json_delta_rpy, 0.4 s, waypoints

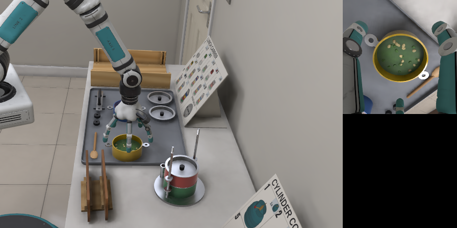R 492 -138 86, -1 0 -100, -76 65 0, 158, tips 0 -88 147, 84 -27 147, 52 71 147, -52 71 147, -84 -27 147. Base. Camera -69 -1286 997, 46 71 -53, 87 -49 9

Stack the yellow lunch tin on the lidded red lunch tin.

{"arm": {"position": {"x": -0.1, "y": -1.9, "z": -0.9}, "rotation": {"roll": 0.1, "pitch": 0.0, "yaw": -0.3}, "thumb": {"thumb_x": 0.0, "thumb_y": 0.1, "thumb_z": 0.0}, "index": {"index_x": -0.2, "index_y": 0.1, "index_z": -0.4}, "middle": {"middle_x": -0.2, "middle_y": -0.7, "middle_z": -0.1}, "ring": {"ring_x": 0.6, "ring_y": -0.6, "ring_z": -0.4}, "little": {"little_x": 0.5, "little_y": 0.4, "little_z": -0.1}}}
